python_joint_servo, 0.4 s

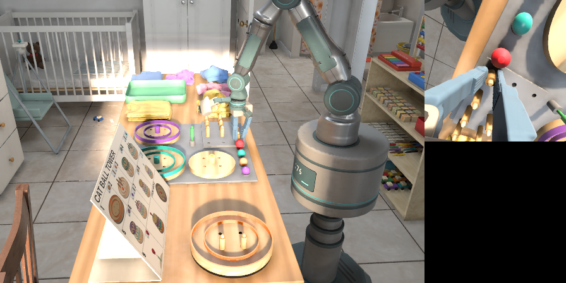R joints 44 29 131 -1 20 51, 317 -276 45, 0 0 -100, 100 -8 0, 16. Torso joints 170. Base. Camera 977 1077 823, -33 -82 -47, -93 37 1
arm.servo_j([0.763, 0.503, 2.288, -0.010, 0.350, 0.893])
arm.gripper.move(0.016)
torso.move(0.170)
base.move(0.000, 0.000, 0.000)

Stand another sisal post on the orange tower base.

arm.servo_j([0.742, 0.412, 2.290, -0.010, 0.439, 0.913])
arm.gripper.move(0.011)
